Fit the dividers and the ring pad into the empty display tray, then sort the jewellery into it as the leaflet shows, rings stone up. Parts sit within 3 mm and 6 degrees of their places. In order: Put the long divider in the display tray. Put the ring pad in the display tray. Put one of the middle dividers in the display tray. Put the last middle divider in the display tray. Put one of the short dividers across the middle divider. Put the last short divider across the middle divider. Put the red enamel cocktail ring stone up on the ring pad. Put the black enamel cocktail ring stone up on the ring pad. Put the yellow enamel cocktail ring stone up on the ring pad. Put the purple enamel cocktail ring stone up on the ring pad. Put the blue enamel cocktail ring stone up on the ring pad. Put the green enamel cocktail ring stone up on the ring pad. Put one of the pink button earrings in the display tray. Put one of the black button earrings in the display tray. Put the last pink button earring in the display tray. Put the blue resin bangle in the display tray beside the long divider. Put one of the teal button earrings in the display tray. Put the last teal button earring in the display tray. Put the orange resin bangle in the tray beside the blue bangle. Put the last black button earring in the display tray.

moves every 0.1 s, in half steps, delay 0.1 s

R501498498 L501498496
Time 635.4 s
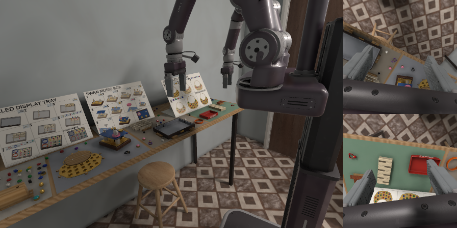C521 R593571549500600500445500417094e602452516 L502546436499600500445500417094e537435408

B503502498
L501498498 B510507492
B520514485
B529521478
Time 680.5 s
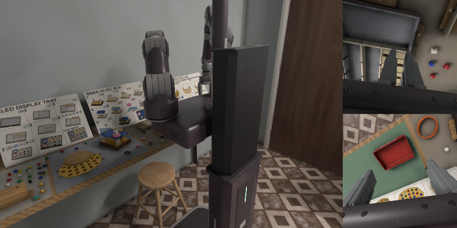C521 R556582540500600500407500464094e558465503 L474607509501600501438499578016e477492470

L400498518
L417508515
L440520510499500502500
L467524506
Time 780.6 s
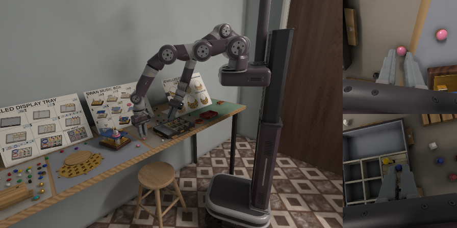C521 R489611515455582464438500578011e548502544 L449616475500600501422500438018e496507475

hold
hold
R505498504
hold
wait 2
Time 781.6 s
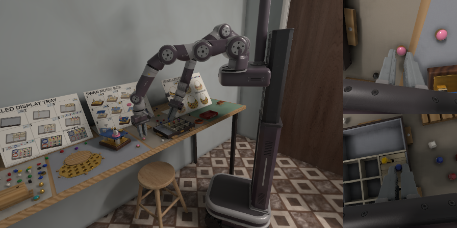C521 R489612516456583465438500578011e548503544 L449616475500600501422500438018e496507475

R502504501
R504504501
R504502501
R504502501
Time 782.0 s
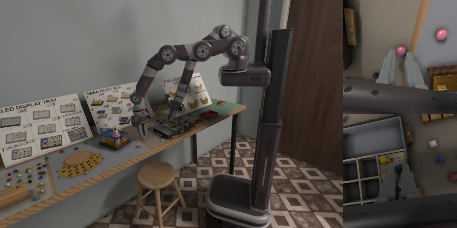C521 R489613516456583465438500578011e548504544 L449616475500600501422500438018e496507475

hold
R504502501
hold
hold
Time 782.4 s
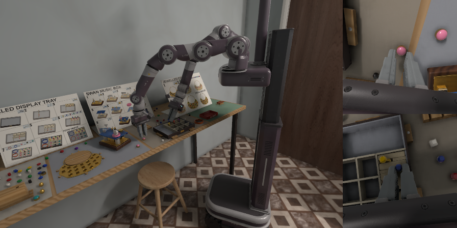C521 R489614516456583465438500578011e548505544 L449616475500600501422500438018e496507475

hold
R502498501500500500510
R502498501500500500504
hold
hold
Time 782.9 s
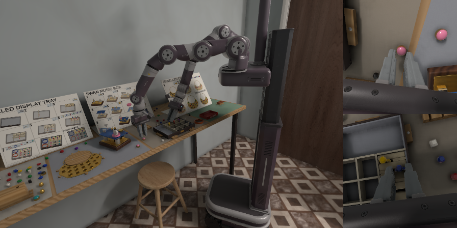C521 R489614516456583465438500578015e548505544 L449616475500600501422500438018e496507475

hold
hold
R504482501
R505464504
R506440513497508497500
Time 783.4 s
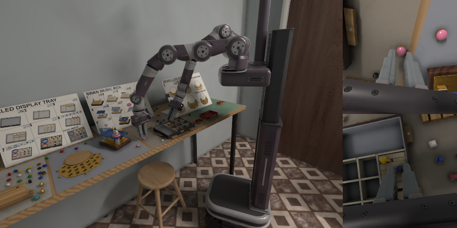C521 R489611516456583465438500578015e548502544 L449616475500600501422501438018e496507475

R511420525496520494500
R520410540493532489500
R526410555490542486531
R527410566487550487500
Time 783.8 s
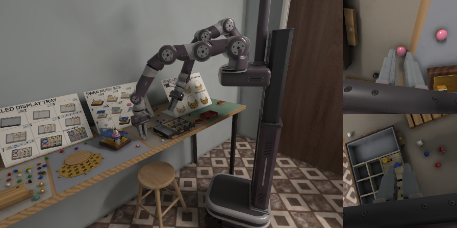C521 R493592524454584471457508590030e553483548 L449616475500600501422501438018e496507475

R529412571485554487500
R531416573485556489500
R532418576484558491500
R535424581484558492500
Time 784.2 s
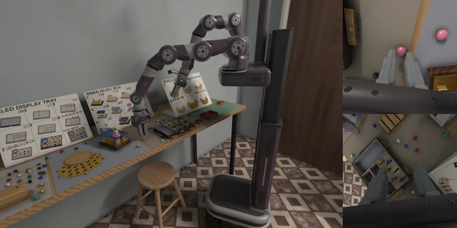C521 R498574539450584481497521598046e562465555 L449616475500600501422501438018e496507475

R537428586483560494500
R538434590483562494500
R539438593482564496500
R538444597482566498500
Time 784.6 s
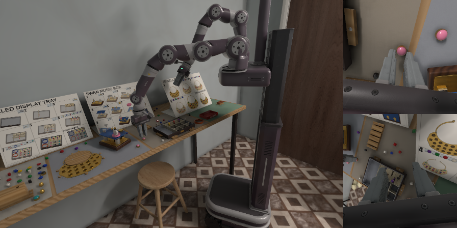C521 R506560558446584493541533585046e575452561 L449616475500600501422501438018e496507475

R541448600481568500500
R542452602481568500500
R543456607480568502500
R542462609482570505500
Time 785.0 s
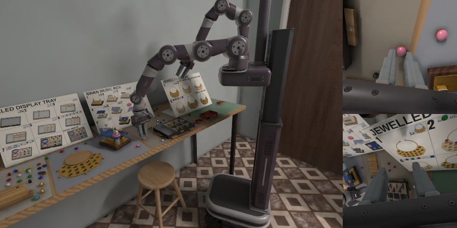C521 R515550579445583507575545549046e586444567 L449616475500600501422501438018e496507475

R543464611482570505500
R545466612479572506500
R546470616479572508500
R545476618480572508500
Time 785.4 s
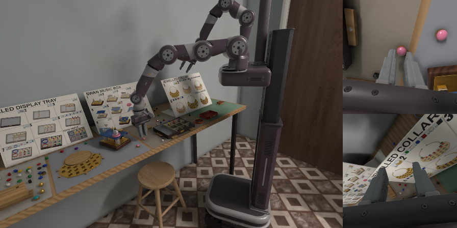C521 R523543601449583522585553499046e593441570 L449616475500600501422500438018e496507475

R547480621482572509500
R549486621482572511500e516514522
R551492620482572511500e499506535 Le500500500
R549502619482570511500e488508544
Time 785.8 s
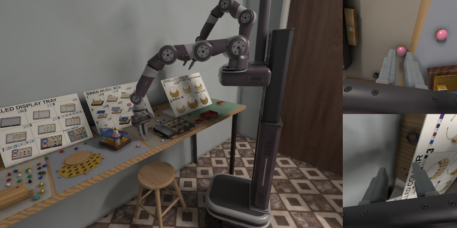C521 R532541625458584534567554450046e594442576 L449615475500600501422500438018e496507475

R547512619479570512500
R545522614479570512500
R542534609479566512500
R542546602479564512500
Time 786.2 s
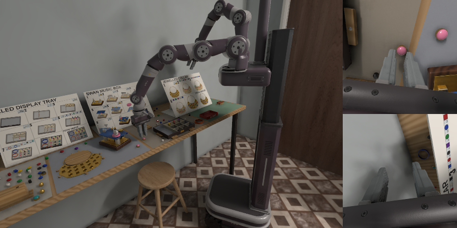C521 R540547648469587539528547416046e590446589 L449616475500600501422500438018e496507475

R538556595479562512500
R535568587480560510500
R529576579482556511500
R523584571481554513500
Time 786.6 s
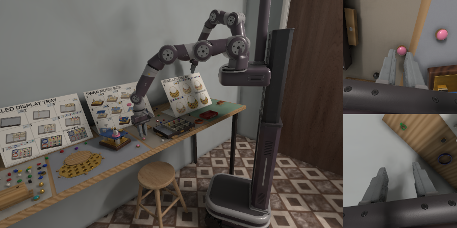C521 R546561666478591536485533407046e586459605 L449616475500600500422500438018e496507475

R518592561481552513500
R513600551481552513500
R508602540483550513500
R501606530483548513500
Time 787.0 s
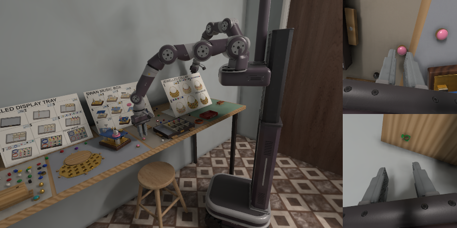C521 R548582678482594529449516416046e582478619 L449615475500600500422500438018e496507475

R497608522483544513500
R493604515486540512500
R489598509490534511500
R483580507495522509500
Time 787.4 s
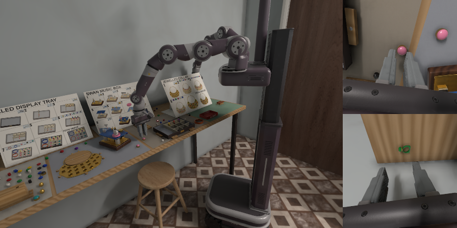C521 R547605682482596523425502434046e580499626 L449615475500600500422500438018e496507475

R482564505498512506500
R482546503
R487532500
R494514500
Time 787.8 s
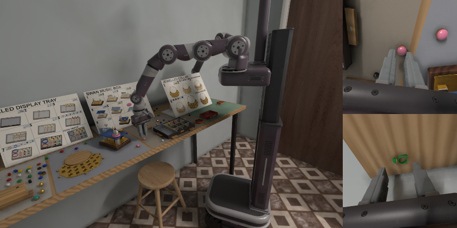C521 R543616683482596522422500438046e578512626 L449615475500600500422500438018e496507475

R498502499
R501498498500500500500
hold
hold
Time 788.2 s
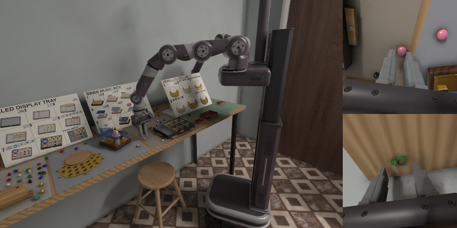C521 R542617683482596523422500438046e578513626 L449616475500600500422500438018e496507475

hold
hold
R501498496
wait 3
R503504499
R502510501
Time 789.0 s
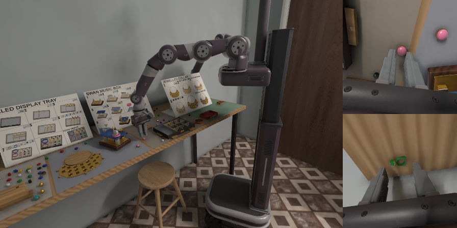C521 R542617682482596523422500438046e577513626 L449615475500600500422500438018e496507475

R502514501
R502518501
R503516499
R503512499
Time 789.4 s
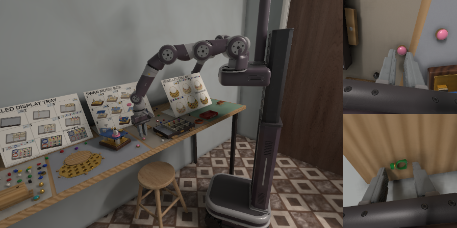C521 R542621683482596522422500438046e578517626 L449615475500600500422500438018e496507475

hold
hold
hold
R501498498500500500460
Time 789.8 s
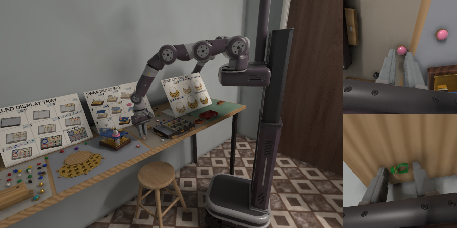C521 R542622683482596523422500438046e578518626 L449615475500600500422500438018e496507475

R501498498500500500460
R503498499500500500460
hold
hold
hold
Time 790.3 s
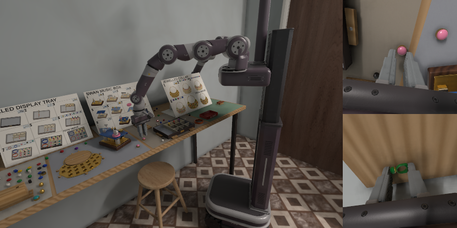C521 R542622683482596523422500438031e578518626 L449616475500600500422500438018e496507475

R501488496
R506478496
R519470494
R533464488
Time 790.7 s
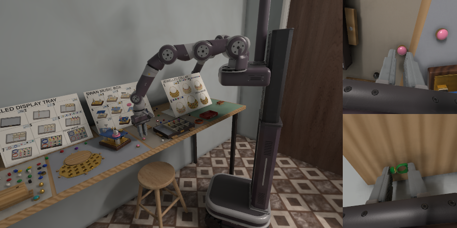C521 R544618682482596523422500438031e578513626 L449616475500600500422500438018e496507475

R540452486
R538436487
R526416492
R513400494498502499500
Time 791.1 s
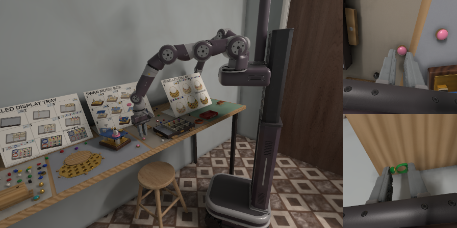C521 R551605680481595523422500438031e582497626 L449615475500600500422500438018e496507475

R506392496498508499500
R505390497496512499500
R507390498494520498500
R509390497494528498500
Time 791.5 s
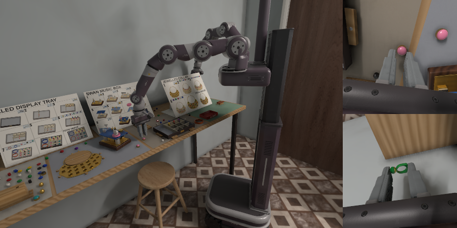C521 R552582680484596523416499445031e584478621 L449616475500600500422500438018e496507475

R512390496494538498500
R515396494494550498500
R516414495495562496500
R518442495495570496500
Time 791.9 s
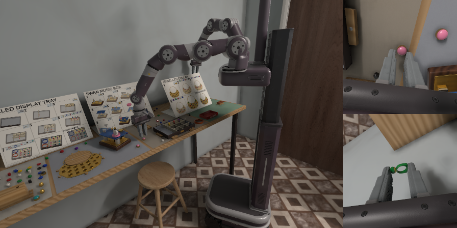C521 R555561679493597524402499478031e585464615 L449615475500600500422500438018e496507475

R518488495499574497500
R520532496501572498500
R518570497503566497500
R516590497505556497500
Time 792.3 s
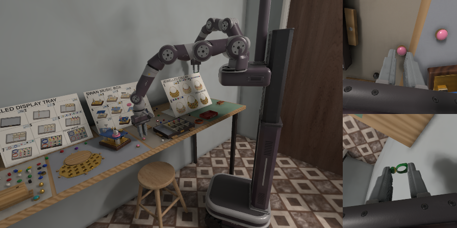C521 R558566678508597523405501530031e582469616 L449616475500600500422500438018e496507475

R512602496507544498500
R509606497506532500500
R507606498504524501500
R505606497504516501500
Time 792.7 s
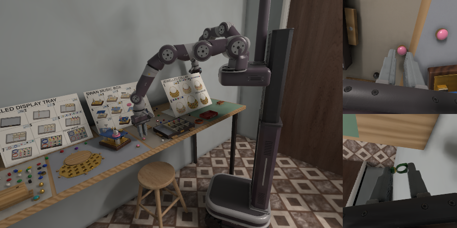C521 R560589678516596523416501555031e578486621 L449616475500600500422500438018e496507475

R503606499504508501500
R503604499
R501592498
R501576498
